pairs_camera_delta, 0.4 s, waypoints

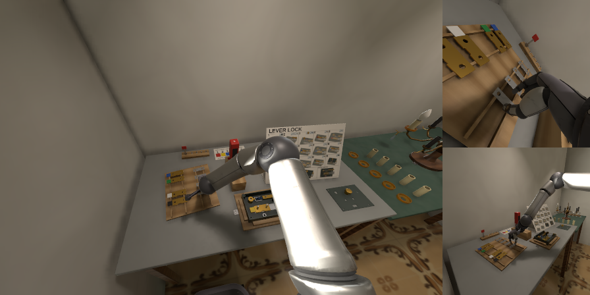R -87 205 729, 0 73 68, -29 -65 70, 16, tips 12 20 105, 13 59 106, 5 37 62, -8 34 56. Base. Camera 1510, 0 -73 -68

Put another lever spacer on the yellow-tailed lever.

position x=+1 y=+9 z=+10 rotation rx=+0.1 ry=+0.0 rz=+0.0 grip=-8 thumb thumb_x=+0 thumb_y=+4 thumb_z=+0 index index_x=+1 index_y=-5 index_z=+0 middle middle_x=+0 middle_y=+0 middle_z=+0 ring ring_x=+0 ring_y=+0 ring_z=+0 | base forward=+0 left=+0 turn_left=+0.0
